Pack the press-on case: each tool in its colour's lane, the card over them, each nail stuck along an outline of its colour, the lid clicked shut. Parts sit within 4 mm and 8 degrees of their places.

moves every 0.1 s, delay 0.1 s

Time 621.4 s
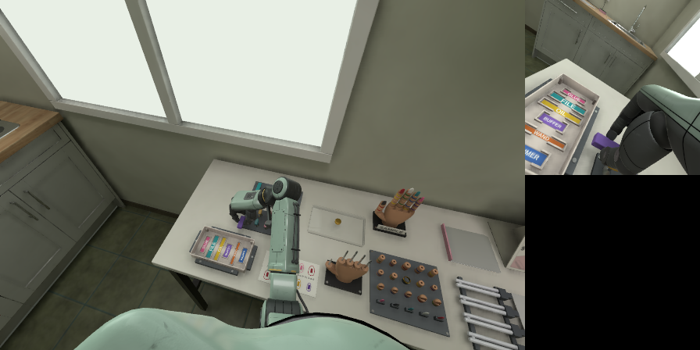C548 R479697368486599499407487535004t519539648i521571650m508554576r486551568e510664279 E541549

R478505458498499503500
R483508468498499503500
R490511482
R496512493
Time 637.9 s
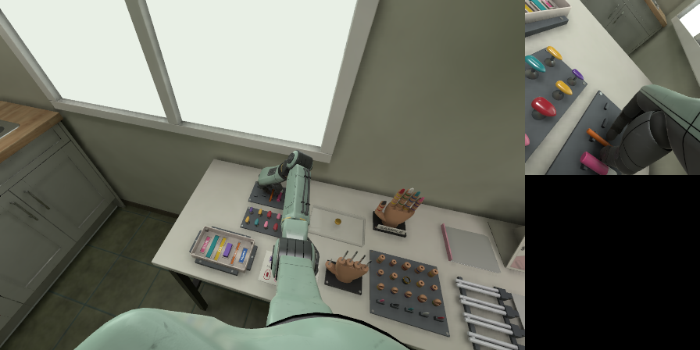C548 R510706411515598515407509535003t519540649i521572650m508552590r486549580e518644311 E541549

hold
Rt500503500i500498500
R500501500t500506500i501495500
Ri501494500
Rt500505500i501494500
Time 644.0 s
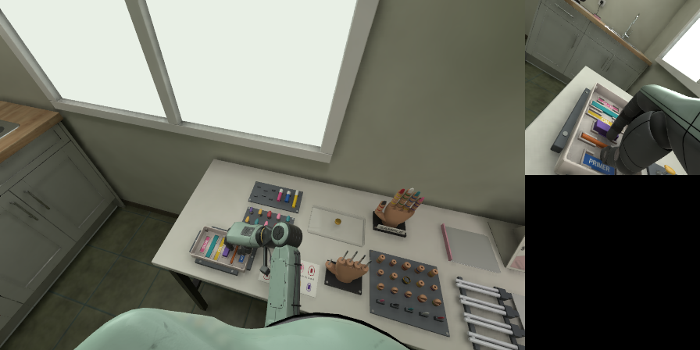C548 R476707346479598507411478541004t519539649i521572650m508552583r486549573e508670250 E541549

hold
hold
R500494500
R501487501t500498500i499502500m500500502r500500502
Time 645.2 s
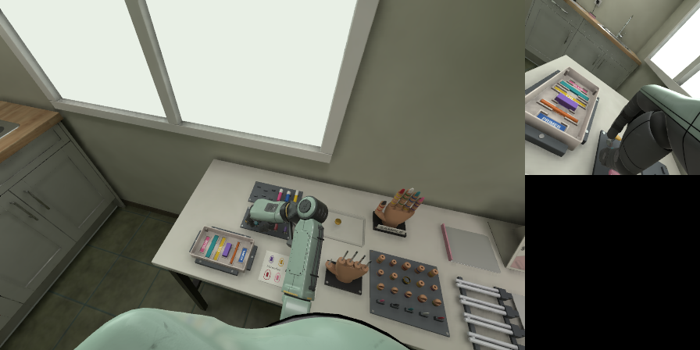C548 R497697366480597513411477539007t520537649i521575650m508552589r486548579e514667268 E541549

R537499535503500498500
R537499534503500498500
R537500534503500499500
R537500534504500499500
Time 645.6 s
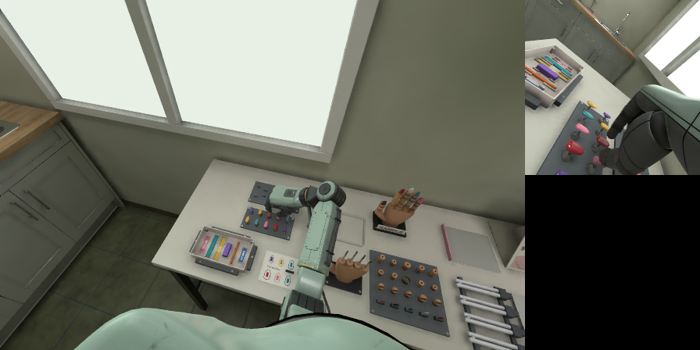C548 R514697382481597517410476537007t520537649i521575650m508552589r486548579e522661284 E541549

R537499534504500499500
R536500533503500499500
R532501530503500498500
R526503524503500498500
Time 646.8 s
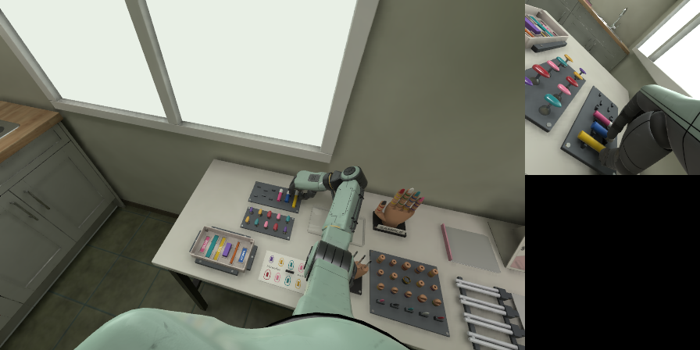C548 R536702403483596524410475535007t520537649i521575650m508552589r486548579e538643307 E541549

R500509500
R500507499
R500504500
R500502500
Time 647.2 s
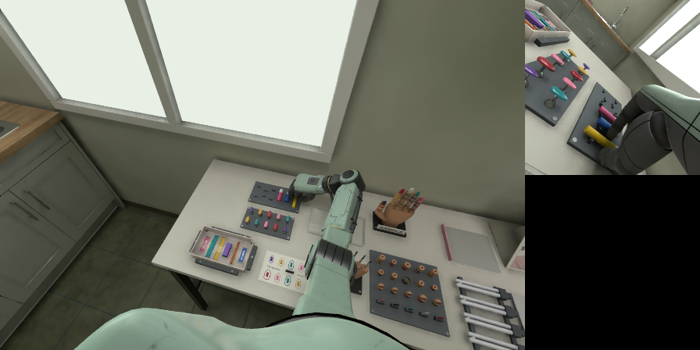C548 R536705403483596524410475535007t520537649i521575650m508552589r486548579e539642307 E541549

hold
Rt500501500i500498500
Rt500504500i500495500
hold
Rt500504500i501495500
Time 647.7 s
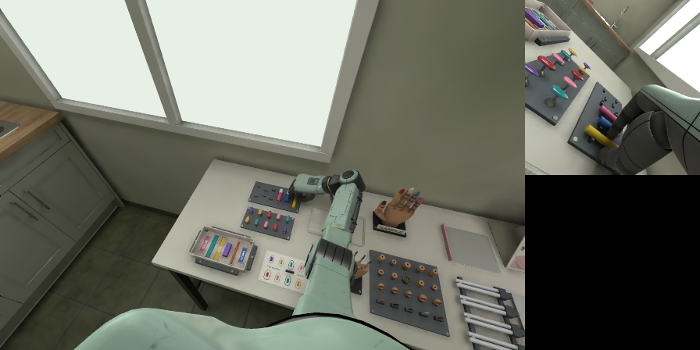C548 R536706403483596524410475535003t520539649i521572650m508552589r486548579e539642307 E541549

Rt500504500i501495500
Rt500504500i500499500
Rt500501499i500498499
Rt500504499i501494498m500500499r500500499
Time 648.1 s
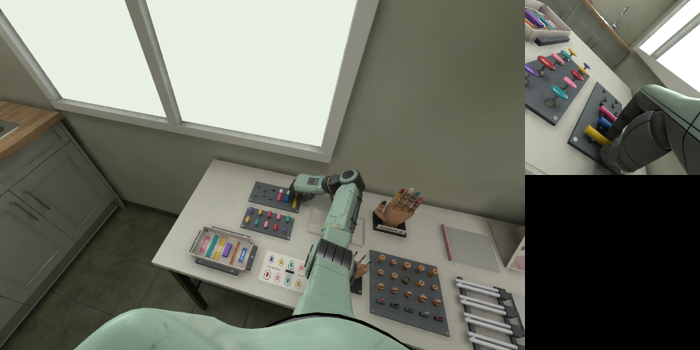C548 R536706403483596524410475535000t520542649i521571651m507552589r486548579e539642308 E541549

Rt500506498i501491497m501500496r500500496
hold
Rt500507498i501491498m500500496r500500496
Rm500500496r500500497
Rt501507498m500500496r500500497
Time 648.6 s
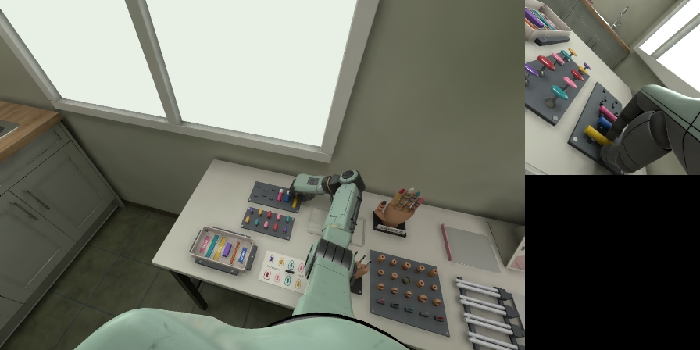C548 R536706403483596524410475535000t520543648i521569650m508552585r487548575e539642307 E541549

Rm500500496r500501497
R500497500m500500496r500501497
R500491499
R496482496m500500497r500501497
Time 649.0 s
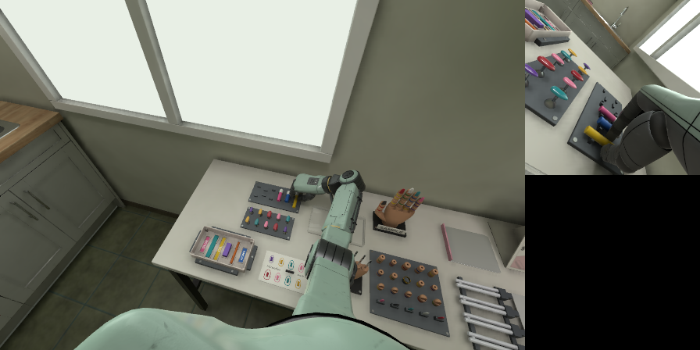C548 R536705403483596524410475535000t520543648i521569651m508552580r486549572e539642307 E541549

R489476493
R479481487499499498500m500501498r500501498
R471489481498499496500
R466494477497499496500m500501498r500502499
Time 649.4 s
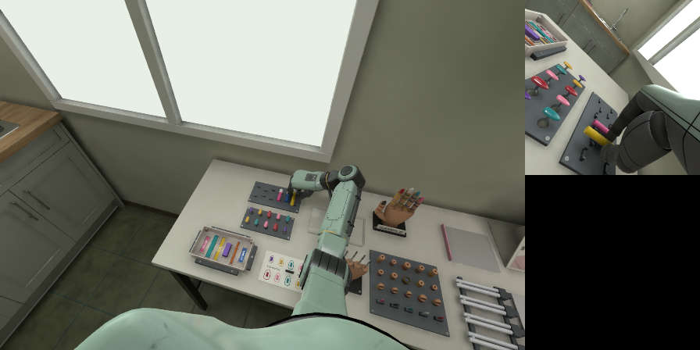C548 R531697399484596524409476535000t520543649i522568651m508553577r486550569e534648302 E541549

R461497474496499495500
R457500472496499494500
R456501471496499494500
R456500470496499495500
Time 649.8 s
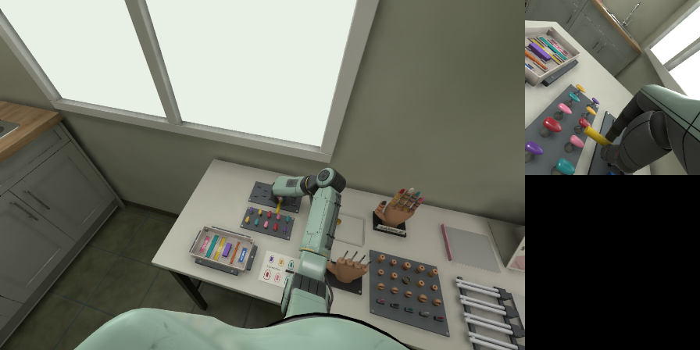C548 R515695388492598519407486535000t520543649i522568651m508554576r486552568e523657291 E541549

R456500470496499495500
R456501470495499495500
R456501471495500495500
R456500471496500494500
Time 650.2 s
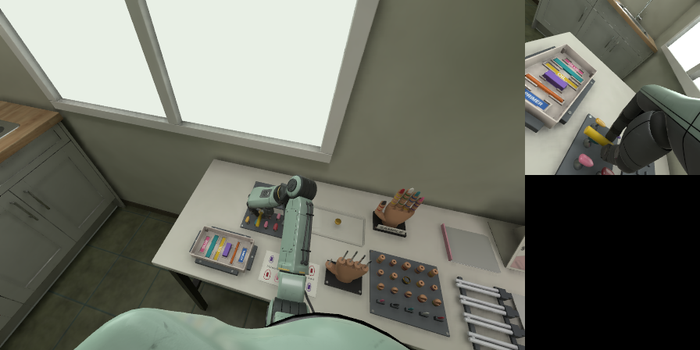C548 R496695374501599512406497534000t520543649i522568651m508554575r486552568e513663280 E541549

R456500471496499494500
R456500470496499495500
R456501471496499495500
R459503473496499495500
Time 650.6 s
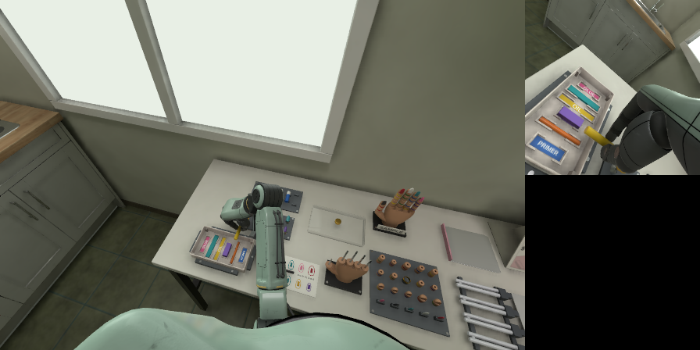C548 R476696361511599507406508534000t520543649i522568651m508554575r486552568e506666272 E541549

R465507477496499495500
R475511483496499496500
R488512491
R497510498
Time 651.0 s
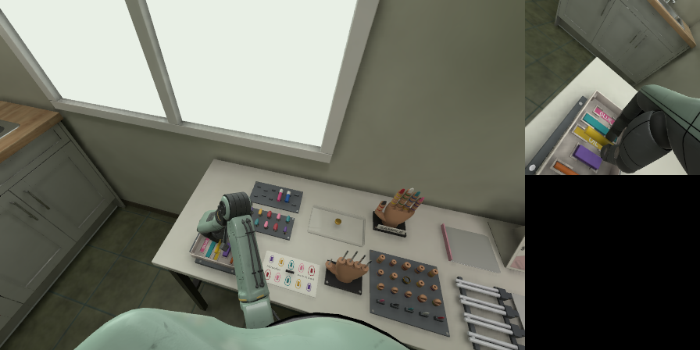C548 R461699351519598501407518532000t520543649i522568651m508554575r486552568e501667268 E541549

R500505500
hold
hold
R499505500501501500500
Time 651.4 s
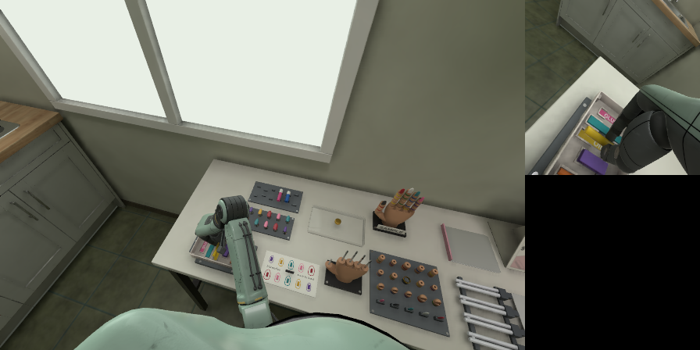C548 R460701350519598500407518532000t520543649i522568651m508554575r486552568e501667267 E541549

R498511501501502499500
R498511501
R500508500500501500500
R500505500
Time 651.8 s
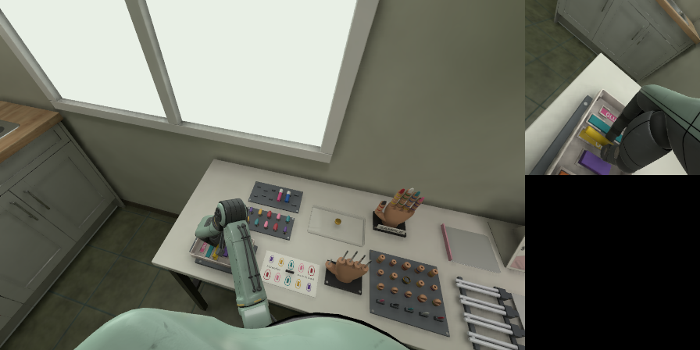C548 R459705350520598501408518533000t520543649i522568651m508554575r486552568e501667266 E541549

R500503500
R501502502
R501501503t501505499i501494498
Rt500502499i500498499
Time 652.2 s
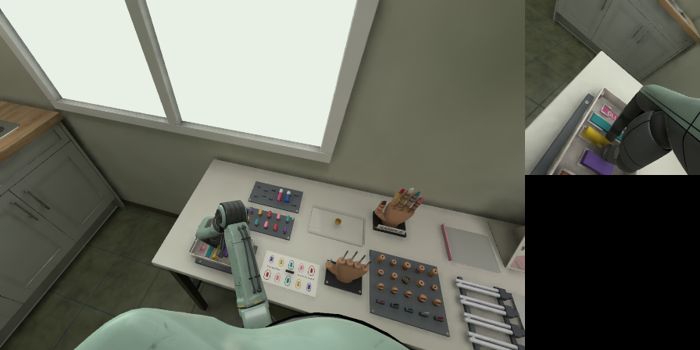C548 R460707351519598501408518534000t520543649i522568651m508554575r486552568e501667265 E541549

Rt500499500i500501500
R501500500
Rt500499500i500501500
R500500500t500499500i500501500
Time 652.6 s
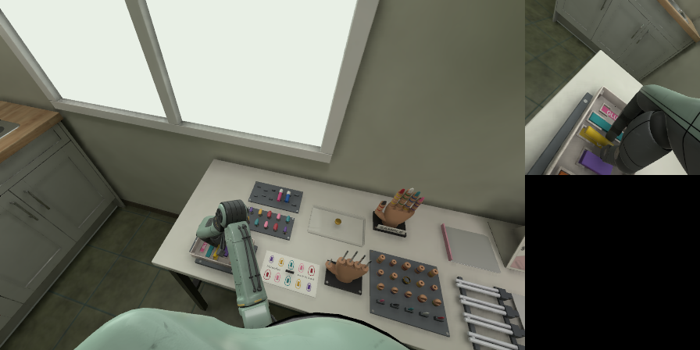C548 R460707351519598501408518534001t520541649i521570651m508554575r486552568e501667266 E541549

Rt500497500i500503500
Rt500494500i499506500m500499503r500498503
Ri499505500m500499505r500499506
Rt500495500m500499510r500499506
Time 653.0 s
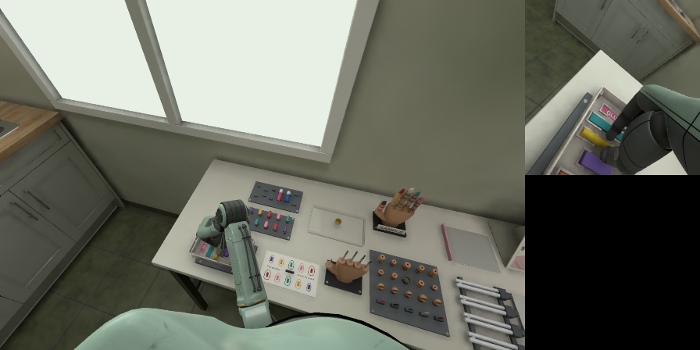C548 R460707351519598501408518534004t520540648i522572650m508553576r486552568e501667266 E541549

Rt500495501i499504500m500501506r500499507
Rt500495501m500500504r500499506
Rt500495501m500500503r500498505
Ri499504500m500500503
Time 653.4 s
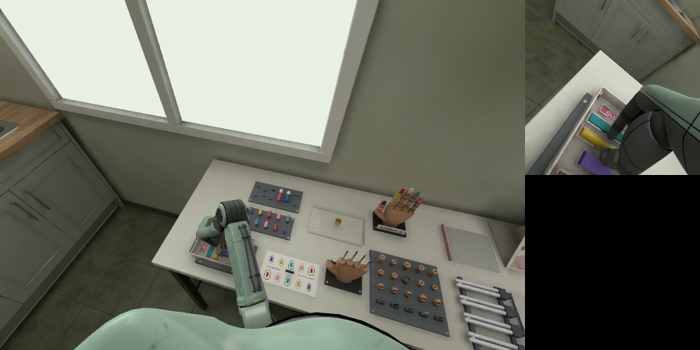C548 R460706351519598501408518534006t520538648i521573650m508553584r487550577e501667266 E541549

Rt499494501i499504501
Ri499504501m499500503
Ri499504501
hold
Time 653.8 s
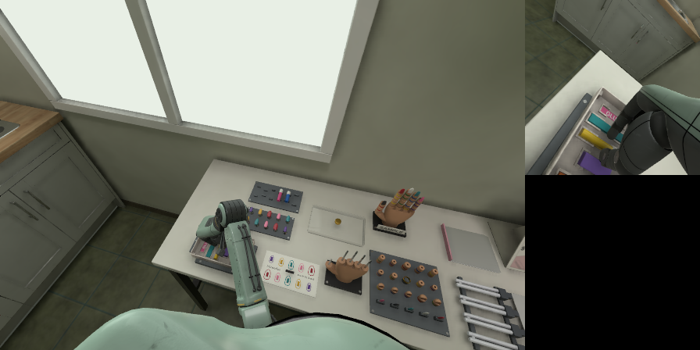C548 R460706351519598501408518534007t519537648i521574650m508553587r487548579e501667266 E541549

Rt500494501m500500501
R501499500
R501493500t500494502i499505502
R505486503501500501500t500495501i499505501
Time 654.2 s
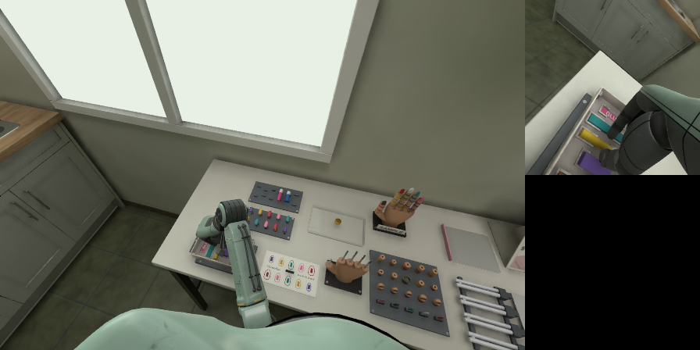C548 R460706351519598501408518534010t519535648i521576650m508552589r487548579e501667266 E541549

R513480509503500504500t500501500i500501500
R524480517505500506500t500504499i500498499
R535488526506500506500t500505499
R541495532505501506500
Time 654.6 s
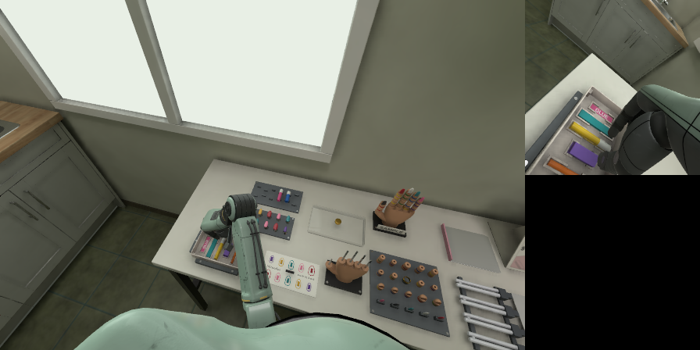C548 R467698357513599507407510535013t519533649i520578650m508553590r487548579e504667269 E541549

R542499533505501506500i500499500
R542500532506500506500
R543500532506500506500
R542500532506501505500
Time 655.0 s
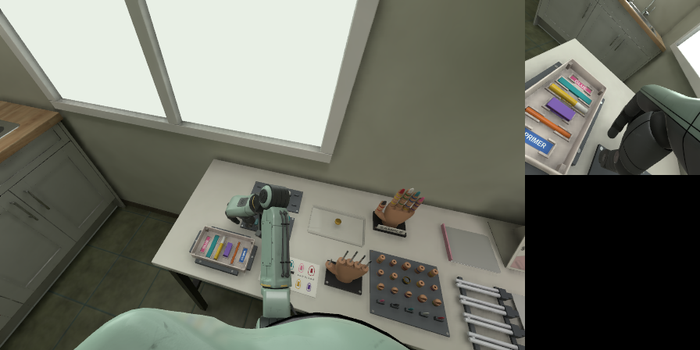C548 R484697370504599514407499536010t519535649i521577650m508552590r487548579e508665274 E541549

R542500532506501505500
R542500532506501505500
R542500533506501506500
R542500532505500506500
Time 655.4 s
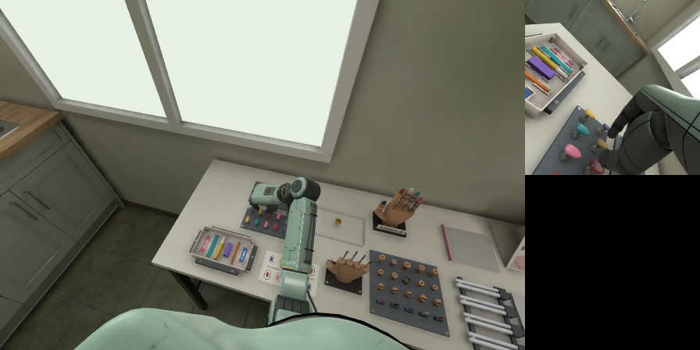C548 R502697385496597522408488536010t519535649i521577650m508552590r487548579e516661284 E541549

R543500532506500505500
R540501530506501505500
R534502526506501506500
R525504519505501505500
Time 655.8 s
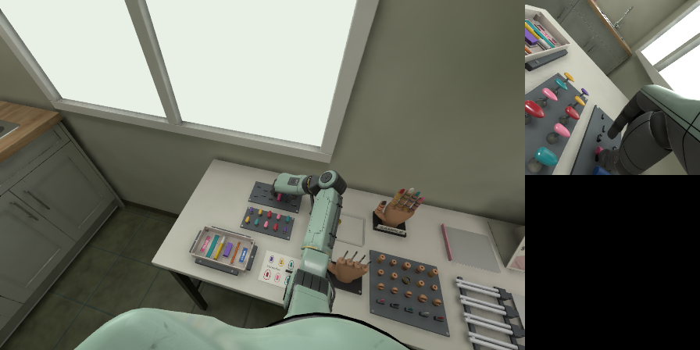C548 R520697399486594530409476535010t519535649i521577650m508552590r487548579e527654296 E541549

R515506511
R506506504
hold
hold
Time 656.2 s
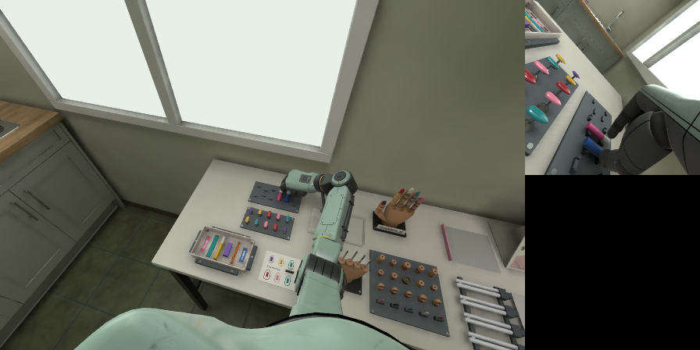C548 R528699405482592534411470534010t519535649i521577650m508552590r487548579e533649301 E541549

hold
R500500500
R500503501
R500508501
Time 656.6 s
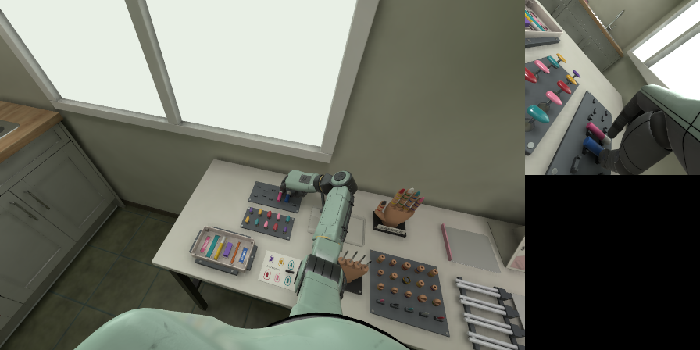C548 R528700405483592534411470534010t519535649i521577650m508552590r487548579e532649301 E541549

R500511500
R500510500
R500508500
R500505500
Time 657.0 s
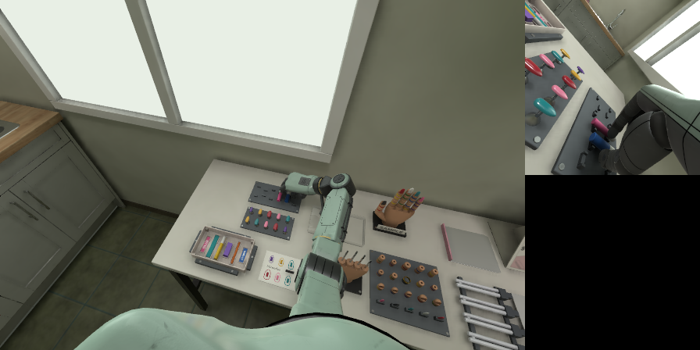C548 R528704405483592534411470534010t519535649i521577650m508552590r487548579e533648302 E541549

R500503500
R500501500
hold
Ri500498500
Rt500504500i501494500
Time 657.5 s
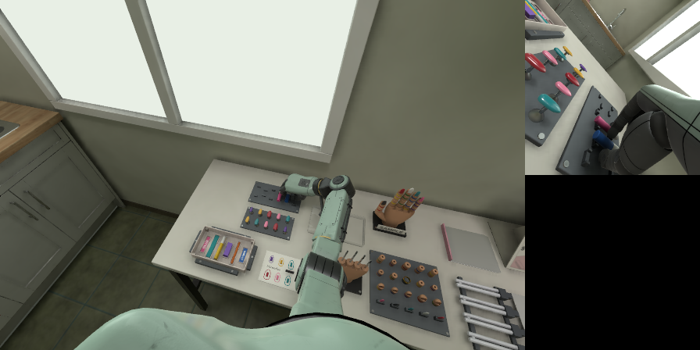C548 R528705405483592534411470534010t519535649i521577650m508552590r487548579e533648302 E541549

hold
Rt500504500i501494500
Rt500504500i501494500
Rt500501500i500499500
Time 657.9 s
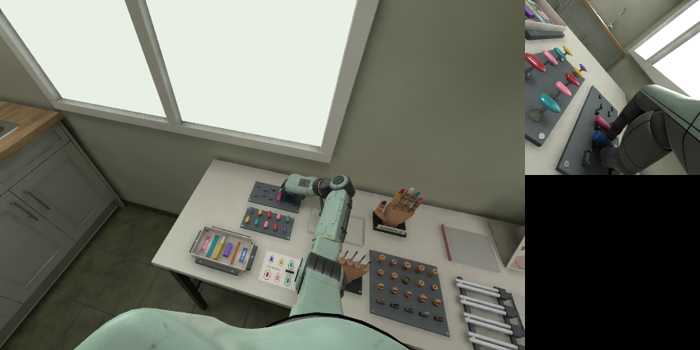C548 R528705405483592534411470534003t520539649i522571651m508552590r487548579e533648302 E541549

R500501500t500503499i500496498m500500499
Rt501507498i501492497m500500496r500500497
Rr500500496
Rt501507498i501492498m500500496
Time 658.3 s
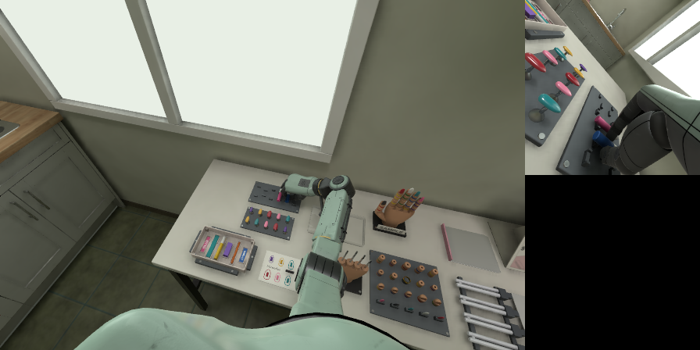C548 R528705405483592534411470534002t519540648i521570650m508553587r487548578e533648302 E541549

Rm500500496r500500497
Rm500500496r500500497
Rm500500496r500500497
R500500500m500500496r500501497
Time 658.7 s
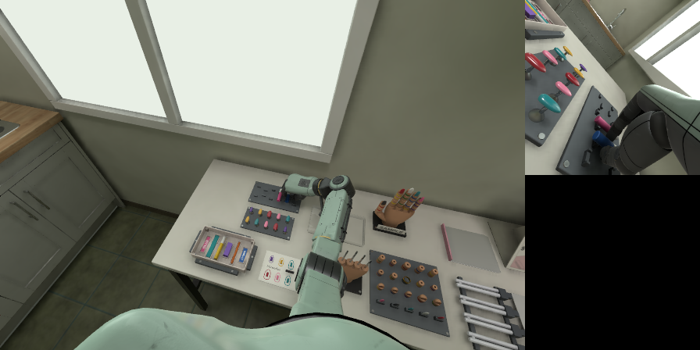C548 R528705405483592534411470534002t520540648i521569650m508553582r487548573e533648302 E541549

R500497500r500501497
R500492499500499499500m500500497r500501497
R497484496499499499500m500500497r500501497
R492478491498500498500
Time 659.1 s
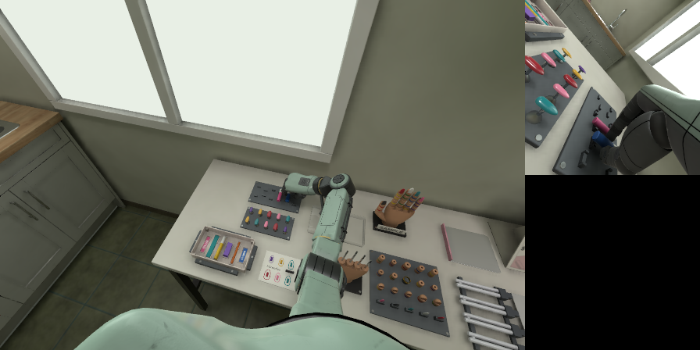C548 R528703405483592534410471534002t520540648i521569650m508553579r487549570e533648301 E541549

R485481483496499495500m500501498r500501498
R478487475494498492500
R474493469493498490500
R470497465492498489500
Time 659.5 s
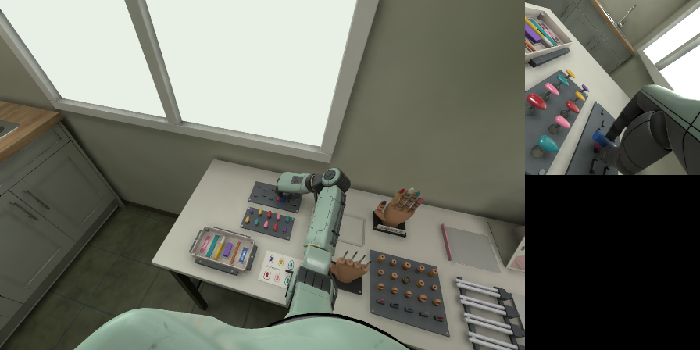C548 R519695394494596526407485534002t520540648i521569650m508554576r486551568e525656293 E541549

R468499463491497488500
R468500462490497488500
R468501462490498488500
R468501462490498488500
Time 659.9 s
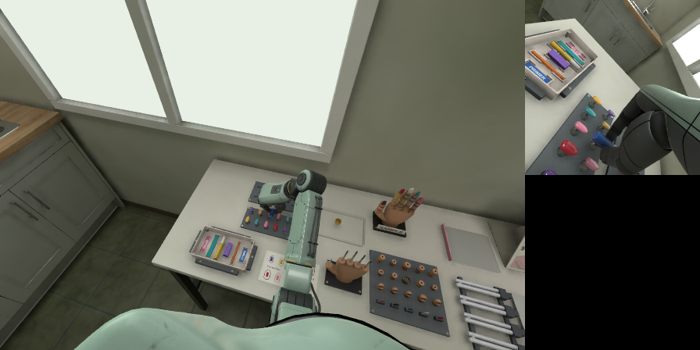C548 R506695377511598513405507531002t520540648i521569650m508554576r486551568e515662284 E541549

R467501461490497488500
R467501461490497488500
R468501462490497488500
R468502462490497488500
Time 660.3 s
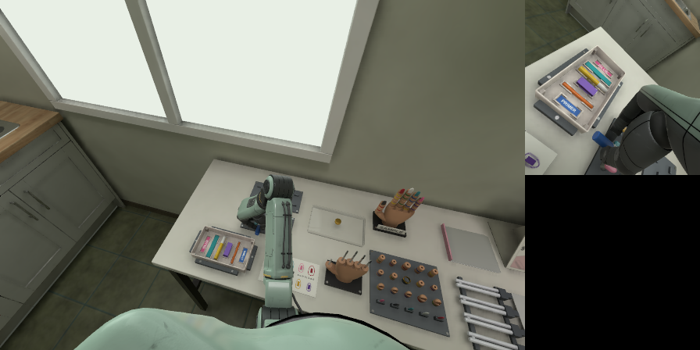C548 R494696361527596502407526526002t520540648i521569650m508554576r486551568e508664278 E541549

R470504465491498488500
R474509471491498488500
R481512480492498491500
R491512491
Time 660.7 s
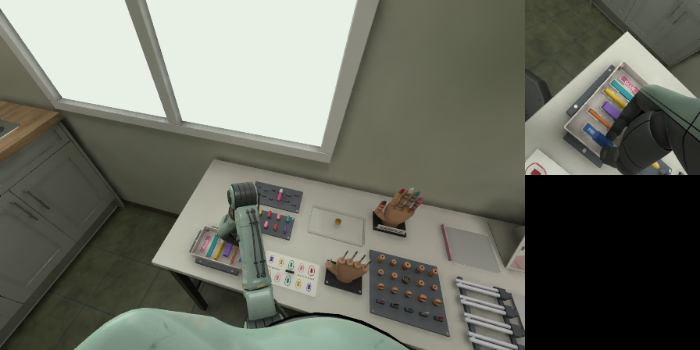C548 R482698347545589491413546518002t520540648i521569650m508554576r486551568e502665274 E541549

R499509498
R501504499
R500501500500500500500
hold
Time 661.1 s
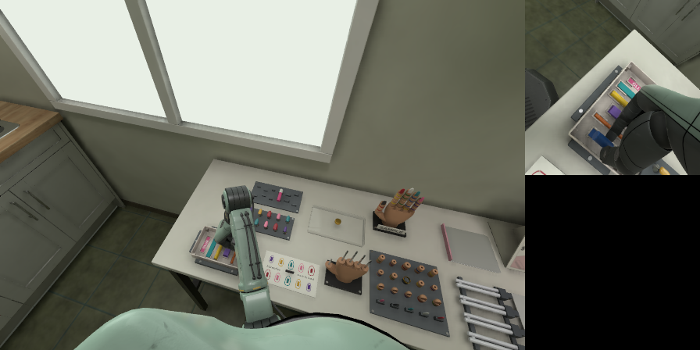C548 R481701345546588489414548517002t520540648i521569650m508554576r486551568e501666273 E541549

hold
hold
R500504499501501500500
R500507499502503499500
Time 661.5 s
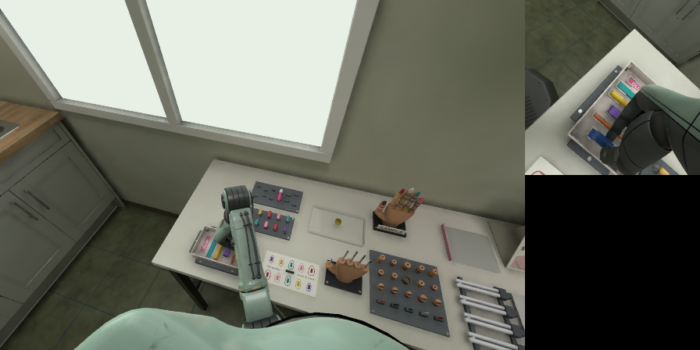C548 R481702345546588489414548518002t520540648i521569650m508554576r486551568e501666272 E541549

R500508499
R499508500
R500506501
R500503501
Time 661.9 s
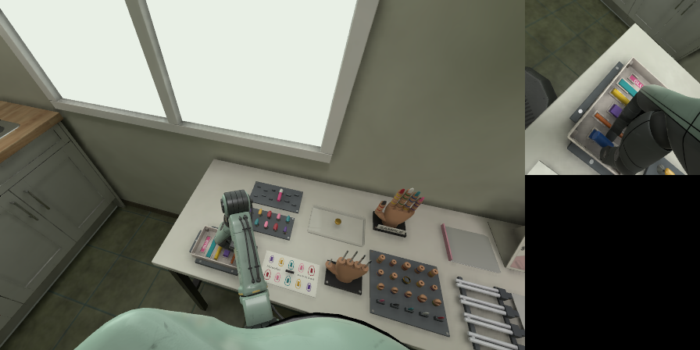C548 R481705345547587489415548520002t520540648i521569650m508554576r486551568e501666271 E541549

R501501502
R501501502t501506498i501494498r500501500
R500500502t500502500i500498500
R500500501t500499500i500501500r500499500
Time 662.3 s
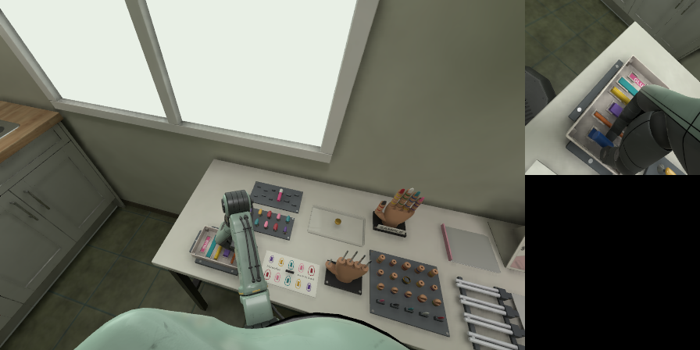C548 R481706346547588489415548520003t520540648i521569650m508554576r486551567e501666271 E541549

Rr500499500
Rt500499500i500501500
Rt500499500i500501500
Rt500497500i499503500
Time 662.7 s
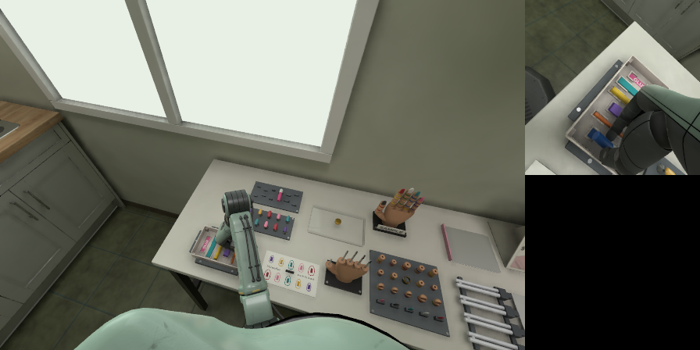C548 R481706346547588489415548520005t519538649i521571651m508554576r486550568e501666271 E541549

Rt500496500i499505500m500500502r500500502
Rt500498500i499506500m500498504r500499506
Rt500498500m500498505
Rm500498504r500499504
